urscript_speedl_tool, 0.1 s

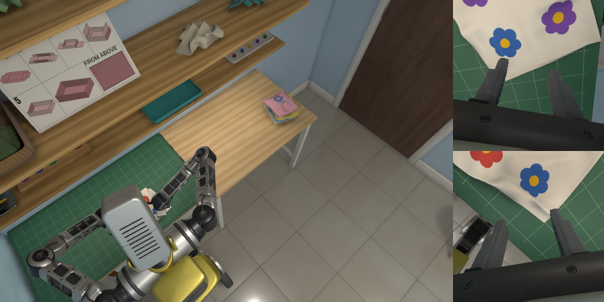R -380 1444 491, -19 97 14, -20 -18 96, 52. L -586 1441 396, -3 100 2, 28 2 -96, 49. Base. Camera 2303, -2 86 50, 100 3 0

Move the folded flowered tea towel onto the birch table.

speedl(in_tool([-0.011, 0.043, 0.010, 0.19, -0.09, -0.58]), a=5) # right
rq_move(131) # right
speedl(in_tool([0.009, 0.083, 0.018, 0.00, 0.03, -0.49]), a=5) # left
rq_move(142) # left
set_base([0.000, 0.000, 0.00])
